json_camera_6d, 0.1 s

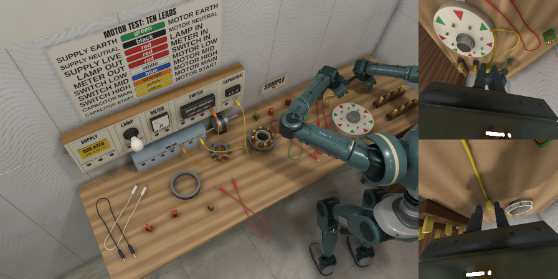R 820 -283 1709, 53 26 80, -41 -75 52, 26. L 598 -212 1510, 53 26 80, -39 -77 51, 11. Base. Camera 1288, -1 -56 -83
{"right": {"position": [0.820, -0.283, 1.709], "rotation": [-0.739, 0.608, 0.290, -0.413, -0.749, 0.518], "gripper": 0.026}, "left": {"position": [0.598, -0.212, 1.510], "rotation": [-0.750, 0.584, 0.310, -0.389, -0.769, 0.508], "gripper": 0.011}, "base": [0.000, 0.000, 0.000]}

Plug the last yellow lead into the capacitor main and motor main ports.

{"right": {"position": [0.822, -0.281, 1.713], "rotation": [-0.736, 0.613, 0.287, -0.421, -0.746, 0.516], "gripper": 0.026}, "left": {"position": [0.598, -0.212, 1.510], "rotation": [-0.750, 0.584, 0.310, -0.389, -0.769, 0.508], "gripper": 0.000}, "base": [0.000, 0.000, 0.000]}
